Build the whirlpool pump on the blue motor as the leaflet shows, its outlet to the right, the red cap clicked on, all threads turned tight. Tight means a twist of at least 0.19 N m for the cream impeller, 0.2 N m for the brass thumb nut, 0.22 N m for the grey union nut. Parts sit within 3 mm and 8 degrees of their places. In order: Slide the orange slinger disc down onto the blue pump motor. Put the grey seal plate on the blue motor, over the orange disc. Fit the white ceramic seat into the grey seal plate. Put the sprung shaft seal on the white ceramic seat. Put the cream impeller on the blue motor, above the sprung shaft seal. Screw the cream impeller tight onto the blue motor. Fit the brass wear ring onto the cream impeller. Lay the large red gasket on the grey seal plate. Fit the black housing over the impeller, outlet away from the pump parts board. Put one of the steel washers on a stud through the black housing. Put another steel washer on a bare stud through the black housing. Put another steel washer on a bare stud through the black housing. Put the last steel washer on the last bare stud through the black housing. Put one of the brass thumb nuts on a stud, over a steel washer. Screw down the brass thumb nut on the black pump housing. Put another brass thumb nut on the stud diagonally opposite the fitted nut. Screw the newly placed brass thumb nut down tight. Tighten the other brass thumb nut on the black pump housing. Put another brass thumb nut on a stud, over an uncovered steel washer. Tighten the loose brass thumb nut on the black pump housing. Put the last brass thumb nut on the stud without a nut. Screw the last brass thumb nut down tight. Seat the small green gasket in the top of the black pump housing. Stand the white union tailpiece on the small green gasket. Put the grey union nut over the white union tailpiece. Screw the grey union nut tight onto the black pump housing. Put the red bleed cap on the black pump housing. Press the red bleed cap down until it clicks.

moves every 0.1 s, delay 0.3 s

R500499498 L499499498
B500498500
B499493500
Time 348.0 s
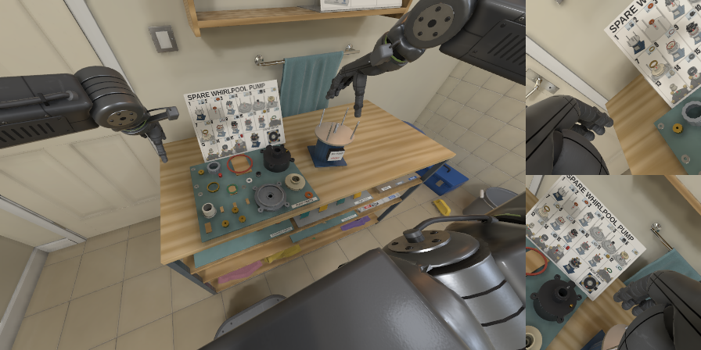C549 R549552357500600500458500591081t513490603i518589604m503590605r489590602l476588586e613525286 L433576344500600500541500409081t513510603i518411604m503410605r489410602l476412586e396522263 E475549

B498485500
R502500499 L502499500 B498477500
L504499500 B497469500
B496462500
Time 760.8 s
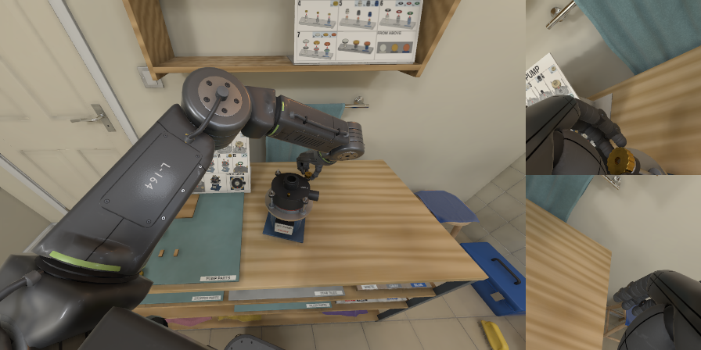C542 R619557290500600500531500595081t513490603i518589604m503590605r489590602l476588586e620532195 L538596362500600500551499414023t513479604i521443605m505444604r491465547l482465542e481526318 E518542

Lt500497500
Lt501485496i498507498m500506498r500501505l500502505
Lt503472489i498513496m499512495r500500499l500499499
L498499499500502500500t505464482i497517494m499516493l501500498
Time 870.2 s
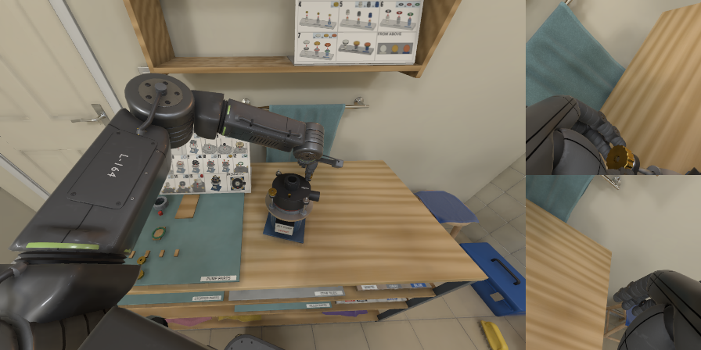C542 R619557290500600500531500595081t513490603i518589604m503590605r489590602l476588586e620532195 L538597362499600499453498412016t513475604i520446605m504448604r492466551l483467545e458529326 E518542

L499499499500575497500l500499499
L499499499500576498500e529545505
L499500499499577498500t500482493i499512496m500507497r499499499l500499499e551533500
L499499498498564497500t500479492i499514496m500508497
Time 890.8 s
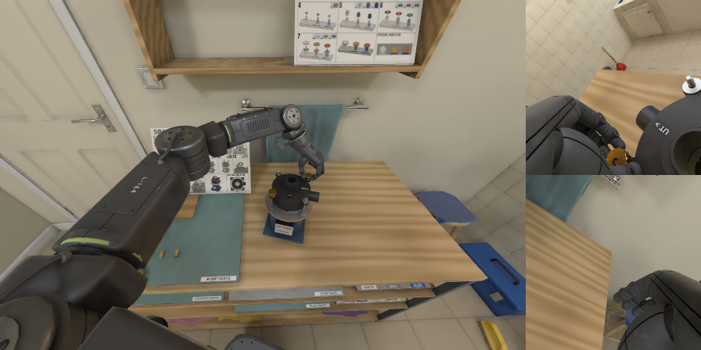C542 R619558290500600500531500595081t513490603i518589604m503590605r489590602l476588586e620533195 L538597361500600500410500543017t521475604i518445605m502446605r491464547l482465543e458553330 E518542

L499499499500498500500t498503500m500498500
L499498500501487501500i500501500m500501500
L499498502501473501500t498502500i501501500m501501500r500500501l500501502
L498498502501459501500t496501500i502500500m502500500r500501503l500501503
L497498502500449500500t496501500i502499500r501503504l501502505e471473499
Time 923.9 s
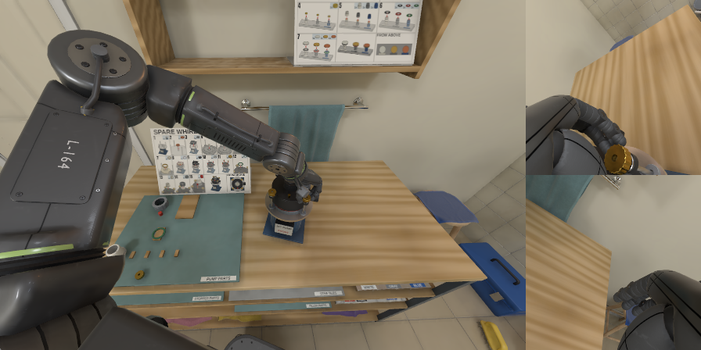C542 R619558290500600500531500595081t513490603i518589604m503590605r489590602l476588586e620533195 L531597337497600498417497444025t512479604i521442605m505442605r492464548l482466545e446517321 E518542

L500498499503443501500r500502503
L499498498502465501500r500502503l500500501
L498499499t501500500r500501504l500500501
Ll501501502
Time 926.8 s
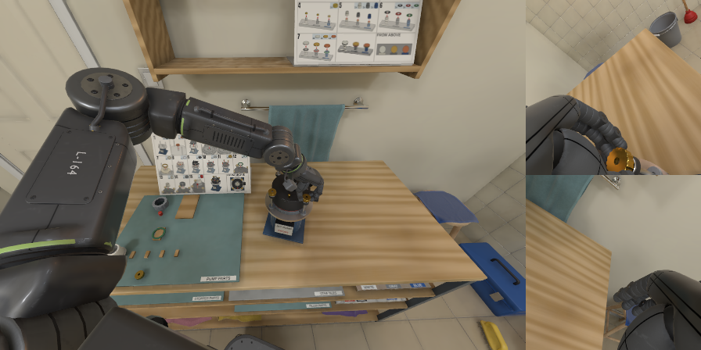C542 R619558290500600500531500595081t513490603i518589604m503590605r489590602l476588586e621533195 L532596337497600501401497488017t513476604i520447605m505446605r491466548l482466543e440527325 E518542

L499500500497570498500t499482493m500510496r500499499e547522505
L499499499498549498500t499483494i498510497
L499499499499527498500
Lt499481493i498511497
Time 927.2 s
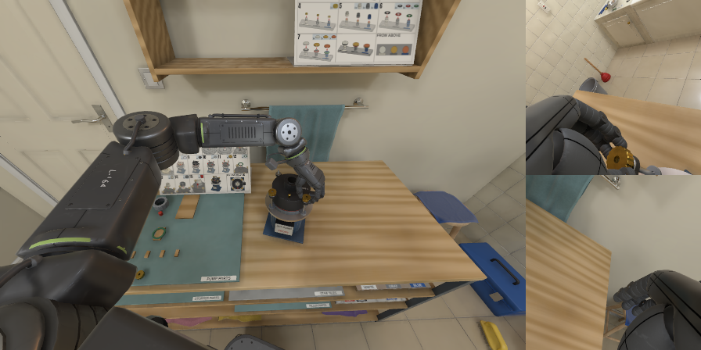C542 R619558290500600500531500595081t513490603i518589604m503590605r489590602l476588586e621534196 L531596338498600502419497559016t514475604i520446605m504446605r492465547l482465542e443545330 E518542

hold
hold
Lt498482494i499510497
Lt499489497i499506498m500506498
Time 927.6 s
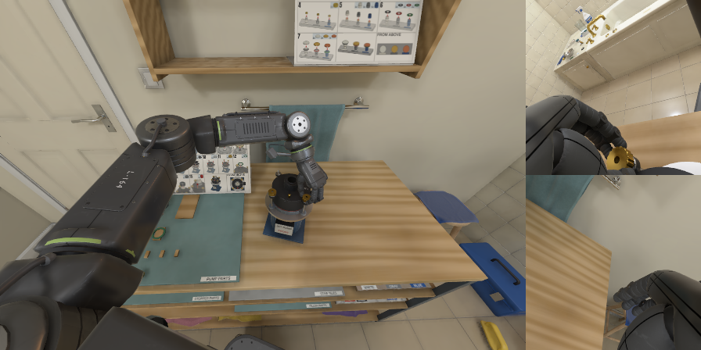C542 R619558290500600500531500595081t513490603i518589604m503590605r489590602l476588586e621533195 L531596337500600500442500581016t514475604i520446605m505446605r492464547l482465542e452547330 E518542

Lt500498500i500501500m500501500
Lt500501500i500499500m500499500
Lt500501500i500498500m500498500
Lt500501500i500498500m500498500
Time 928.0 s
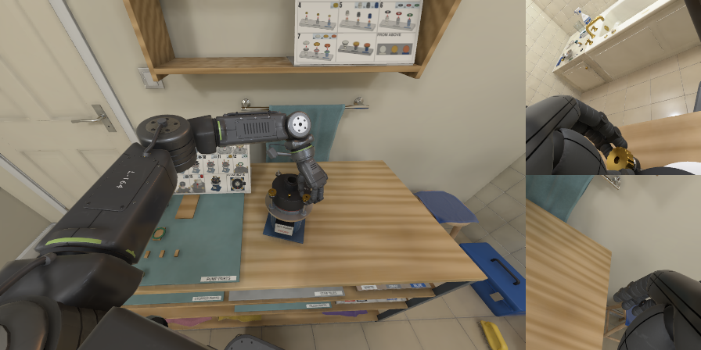C542 R619558290500600500531500595081t513490603i518589604m503590605r489590602l476588586e621533195 L531596337500600500442500582018t514477605i520446606m505445606r492464547l482465542e452547330 E518542

Lt500502500i499497500m500497500
hold
Lm500499500
Li500499500r500502502l500500502
Lt499500500r500502505l500501502
L499499499500495500500r500501504l501502505
L499499499500483500500r500500503l500501503
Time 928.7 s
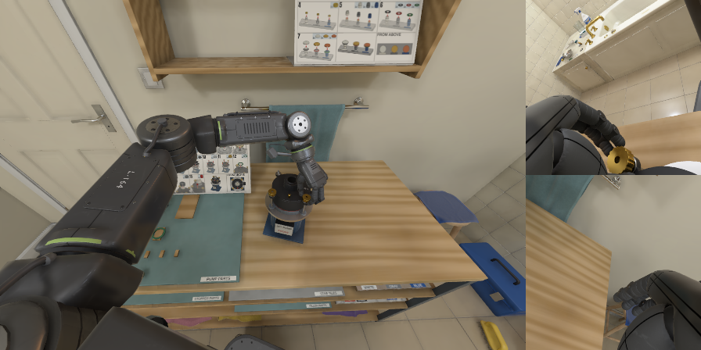C542 R619558290500600500531500595081t513490603i518589604m503590605r489590602l476588586e620533195 L531596337500600500442500582025t514479605i519442606m505442606r492464547l482465542e452547330 E518542

L498500499500466500500r500499504l501502503e473489498
L498500500500449500500l500501502
L498499500500436499500l501501502
L498498499500431499500r500500502e470452487
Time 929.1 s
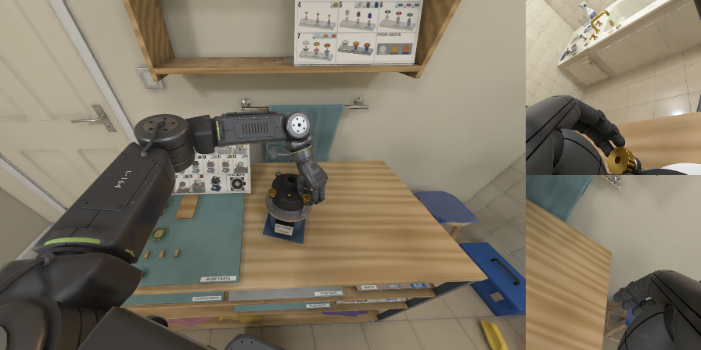C542 R619558290500600500531500595081t513490603i518589604m503590605r489590602l476588586e620533195 L531596337500600501435499576025t513479605i520442606m505442606r492466551l482467547e451547330 E518542

L499498498500431498500l500500501
L499498497500436497500r500501501l500500501
L499498497500442497500e520431475
L498498497500445498500e520455482
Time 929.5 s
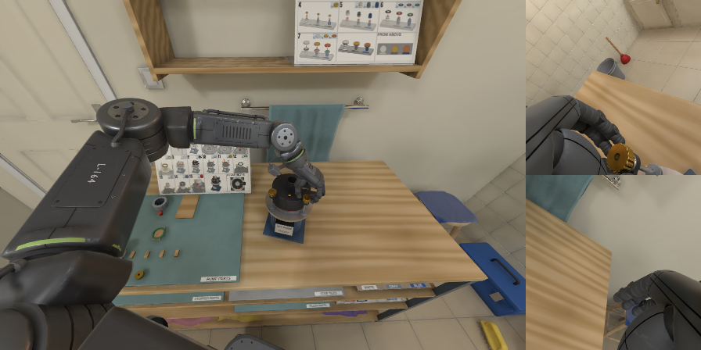C542 R619557290500600500531500595081t513490603i518589604m503590605r489590602l476588586e621533195 L532596338498600501402497522025t513479605i520442606m505442606r492466555l482468549e441539328 E518542

Re499497500 L498498498500440499500e521478491
L498498500501433499500
L500497502502426499500e541492497
L500497502503424499500
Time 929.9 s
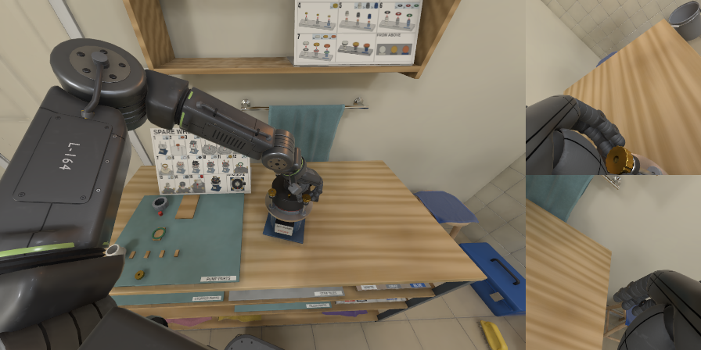C542 R619558290500600500531500595081t513490603i518589604m503590605r489590602l476588586e620533195 L531597337498600499408498460025t513479605i520442606m505442606r492466556l482468549e443519322 E518542

L501498500503423499500e562493490
L500498499503428500500e563493486
L499499498502447501500
L498498499502469501500
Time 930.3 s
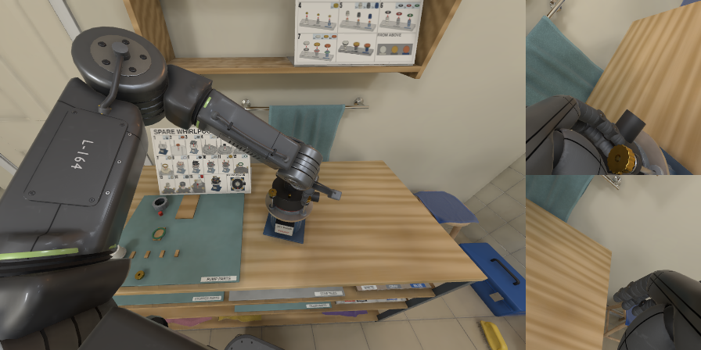C542 R619558290500600500531500595081t513490603i518589604m503590605r489590602l476588586e620533195 L531597337499600498461498408025t513479605i520441606m505442606r492466556l482468550e453516320 E518542

L498499499
hold
hold
hold
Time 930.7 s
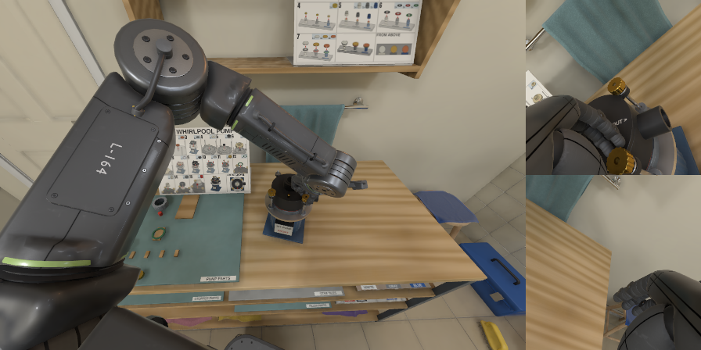C542 R619558290500600500531500595081t513490603i518589604m503590605r489590602l476588586e620533195 L531596337500600499514499401025t513479605i520441606m505442606r492466556l482468550e468514317 E518542

Lt500496500i500504500m500504500
Lt500495499i500503499m500503499l500499500
Lt502482495i499509498m500509497r500500498l500499499
Lt503470488i498514495m500513494l501500498
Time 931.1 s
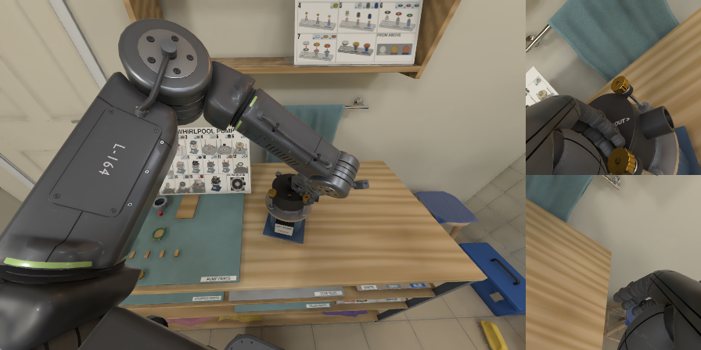C542 R619558290500600500531500595081t513490603i518589604m503590605r489590602l476588586e620533195 L531596337500600500516500401025t513479605i520442606m505442606r492466556l482468550e469514317 E518542

L498499500500503500500t505464481i498518493m500517491r500500497l501500498
L498499500500513500500m499516492l501500498
L499499500500526500500t505465481i498519493m499516492r500500498l500500498
L499499501500542500500t504467483i497517494m499516493r500500498l500500498e461509513
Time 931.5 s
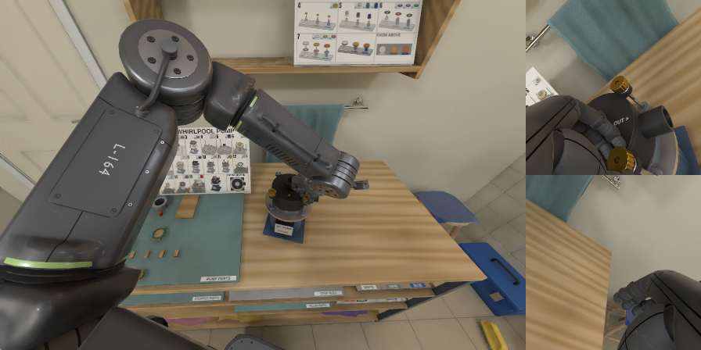C542 R619558290500600500531500595081t513490603i518589604m503590605r489590602l476588586e620533195 L531597337500600500516500401017t513475604i519445605m505446605r492466554l482467548e469514317 E518542

L498499501500554500500t503470485i497515494m501514493r500500498l500500498
L498499501500563499500t502473488i496512496m500512495r500500498
L499499500500566499500t502478492i497509497m499509497r500500498l500499498e447512509
L499499499500568499500t501482494i497507498m499507498r500500498
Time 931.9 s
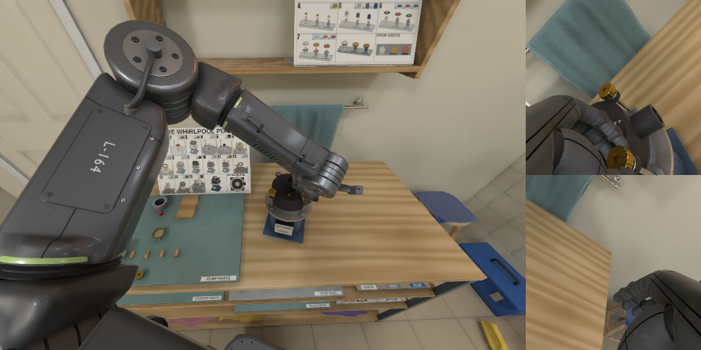C542 R619558290500600500531500595081t513490603i518589604m503590605r489590602l476588586e620533196 L531597337499600500489499401015t513474604i522447605m505447604r492466551l482467546e464515318 E518542

L498499499500568499500t501485495i498506498m500506498r500499498
L499499500500566499500t500487496i499506498m500505498l500499499e467523508
L499499500501563498500i499508498m500507497e470546515
L499499500500563497500t501482494i498511497m500510496r499499499
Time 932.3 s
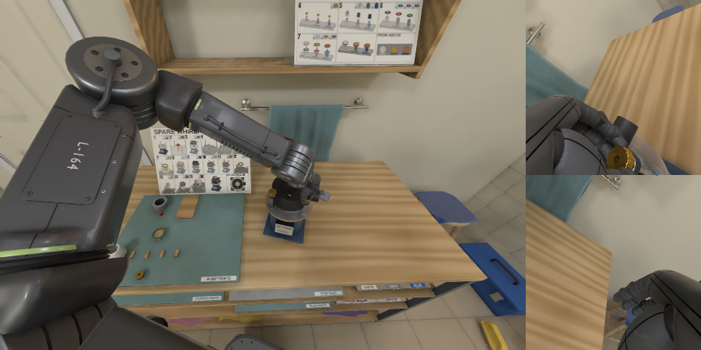C542 R619558290500600500531500595081t513490603i518589604m503590605r489590602l476588586e620533195 L532597337498600499428498430016t513475604i520446605m505446605r492467549l482466544e449518322 E518542

L499499500500564498500t502475490i498513496m500512495
L498499500499567498500t502474489
L499499499499568498500t502475490r500499499
L499499499498569498500t501477491i497512496m500510496e535540509
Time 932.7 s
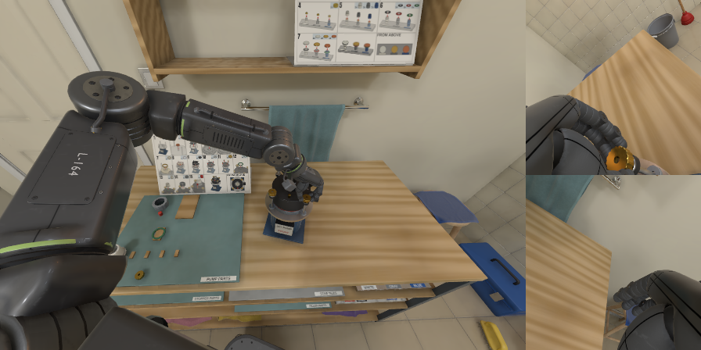C542 R619558290500600500531500595081t513490603i518589604m503590605r489590602l476588586e620533195 L531596337497600501401498490016t513475604i520446605m505446605r492465548l482465543e439528325 E518542

L499499499498568498500e546520505
L499499498498553498500t501479492i497511496m500509496
L499499498498534498500t501481493m501509497
L499499498499516499500t500482493i498510497m501508497
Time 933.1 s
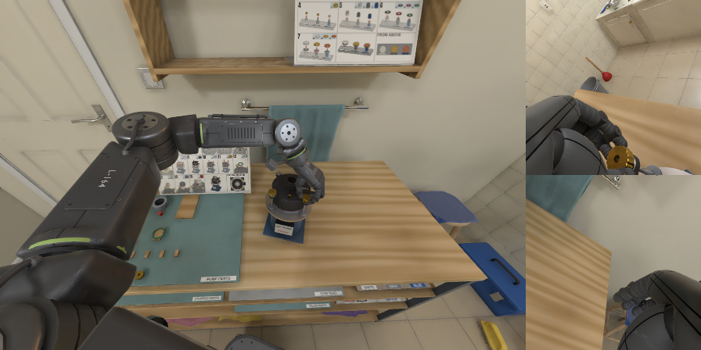C542 R619558290500600500531500595081t513490603i518589604m503590605r489590602l476588586e620533195 L531596337498600502418498557016t513474604i520446605m504446605r491464547l482465543e443545329 E518542

hold
hold
hold
L498499499t501482494i499509497m500508497
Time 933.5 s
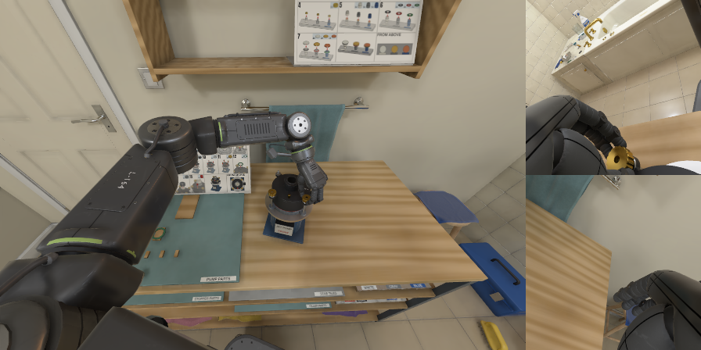C542 R619558290500600500531500595081t513490603i518589604m503590605r489590602l476588586e620533195 L531597337500600500444500583017t513475604i520446605m505446605r492464547l482465543e452548330 E518542

Lt500492498i500504499m500503499
Lt500501500i500499500m500499500
hold
Lt500502500i499498500m500498500
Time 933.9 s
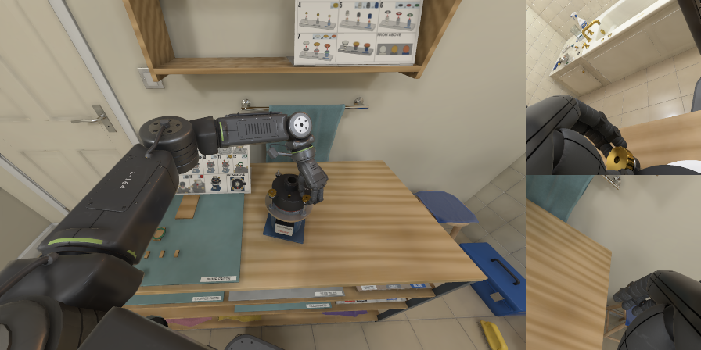C542 R619558290500600500531500595081t513490603i518589604m503590605r489590602l476588586e620533195 L531597337500600500445500584017t513475604i520446605m505446605r492464547l482465543e453548330 E518542

Lt500502500i499497500m500498500
Lm500498500
hold
L499499499500499500500i501500500
L499499499500489500500t500501500r500502502l500501502e491494499
L499499499500475500500r500502505l500501504
L499500500500457500500r500502505l500502505
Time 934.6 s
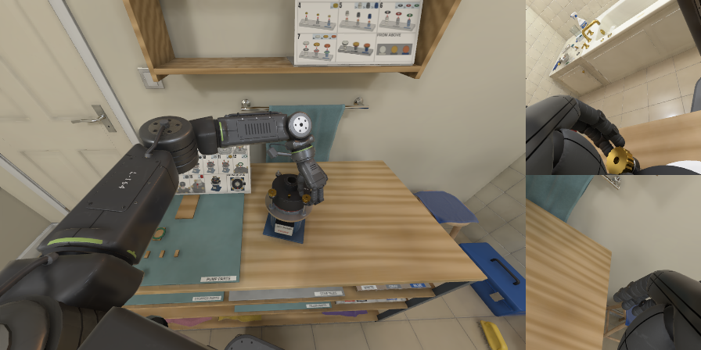C542 R619558290500600500531500595081t513490603i518589604m503590605r489590602l476588586e620533195 L531596337500600500445500584024t513479604i519442605m505442605r492464547l482465543e453548330 E518542

L498500500500441500500r500500503l500500502e460475494
L498499499500432499500r500500502l501501502
L499498499501428498500r500500502e477441484
L500498497500433498500l500500501e499425477
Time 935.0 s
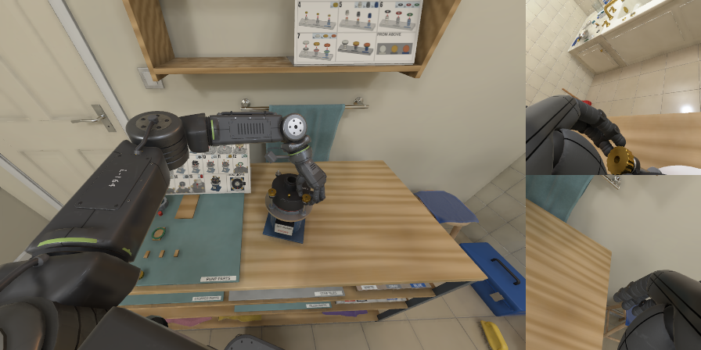C542 R619557290500600500531500595081t513490603i518589604m503590605r489590602l476588586e620533195 L531596337499600501424499565025t512479604i520442605m505442605r492467552l482467547e448545329 E518542

L500497498500441497500i499500500r500500502l500500501
L498498498500449497500l500500501
L496498498500451499500e535442470
L496499498500447500500r500500501l500500501e521478488
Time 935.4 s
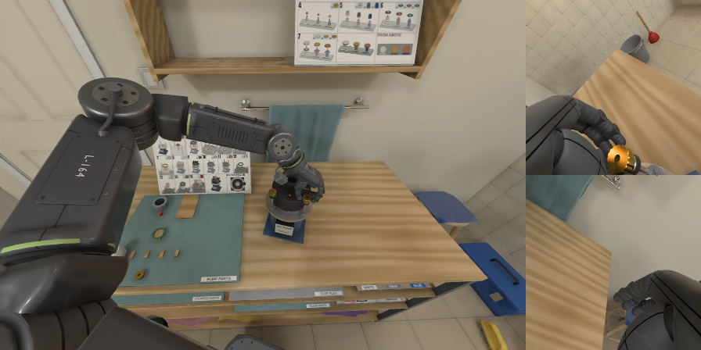C542 R619558290500600500531500595081t513490603i518589604m503590605r489590602l476588586e621533195 L532597337498600501400498498025t512479604i520442605m505442605r492467554l482467548e440531326 E518542

L498498499500440499500e513506504
L499498502502433498500
L500497503503427498500m501501500
L500497502503425499500
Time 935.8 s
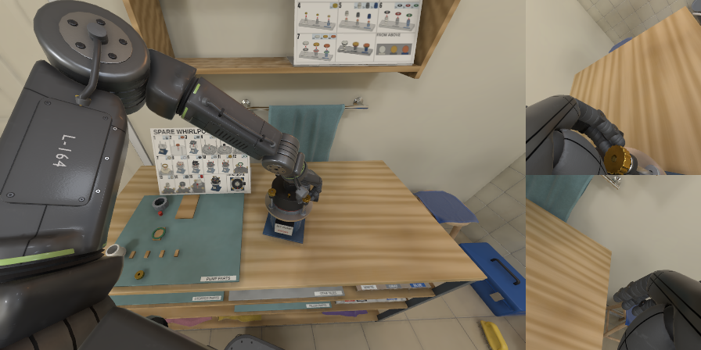C542 R619558290500600500531500595081t513490603i518589604m503590605r489590602l476588586e620533195 L531597337497600498415497447026t512480604i520442605m505441605r492467555l482467549e449511317 E518542

L501498499502427500500
L500498498502446501500
L499499497502467501500
hold
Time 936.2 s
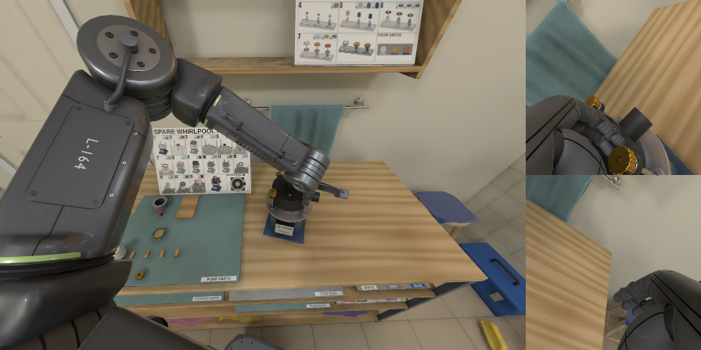C542 R619558290500600500531500595081t513490603i518589604m503590605r489590602l476588586e621533195 L532597337500600498475498403026t512480604i520442605m506442605r492467555l482467550e458514318 E518542

hold
hold
hold
Lt500497500i500503500m499503500
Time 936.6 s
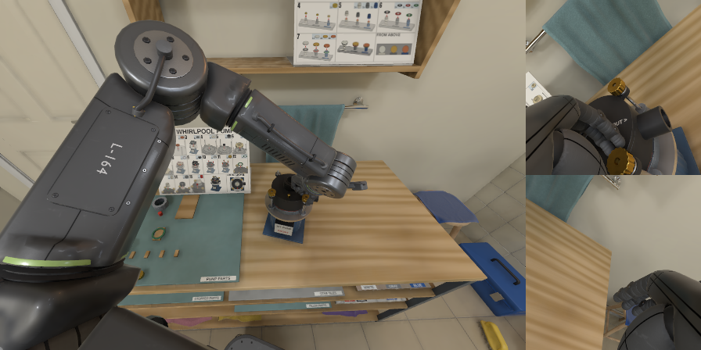C542 R619558290500600500531500595081t513490603i518589604m503590605r489590602l476588586e620533195 L531597337500600500512500401026t512480604i520442605m506442605r492467555l482467550e468515317 E518542

Lt500495500i500505500m499505500
Lm500505500
Li500501499m500501499
Lt502483495i499507498m500507497r500499499l501500499
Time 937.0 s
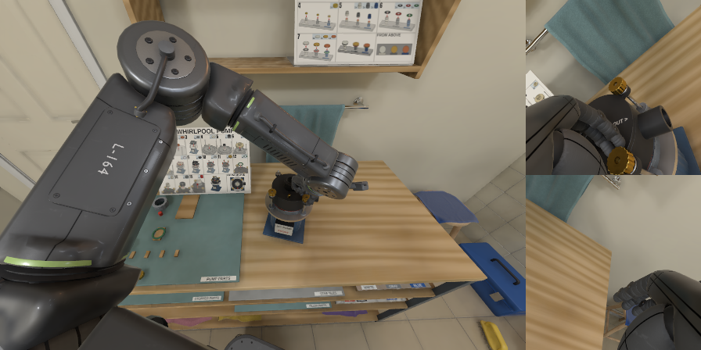C542 R619558290500600500531500595081t513490603i518589604m503590605r489590602l476588586e620533195 L531597337500600500513500401023t512479604i520443605m505443605r492467555l482467550e469515317 E518542

Lt504470487i498514495m499513493r500500497l501500498
L499499500500502500500t504466483i498516494m499515492
L499499500500512500500t505467484i498518494m499516493r500500498l501500498
L499499501499525500500r500500498l501500498
L499499501499541500500t505470486i497516494m500514494r500500498e461509513
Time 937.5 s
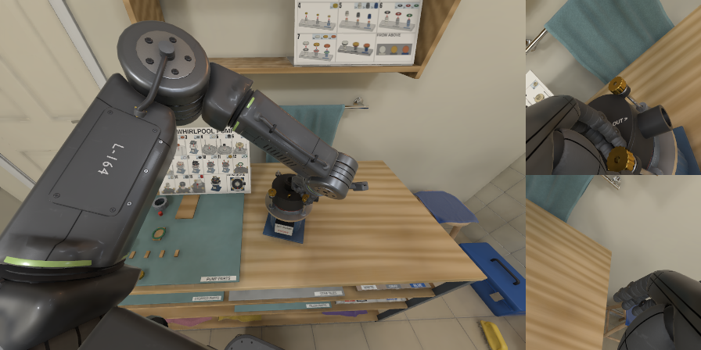C542 R619558290500600500531500595081t513490603i518589604m503590605r489590602l476588586e620533195 L531597337500600500513500401016t512475604i520446605m505447604r492466554l482467549e469515317 E518542

L499499501500554500500t504474489i497513495m501511495r500500498l500500498
L499499500500562499500t503480492i498509496m501507497r500500498l500500498
L498499500500566499500t502485495i500507498m501504499r500500498e447513508
L498499499500567499500t501488496i500505498m500502499r500500498l500499498
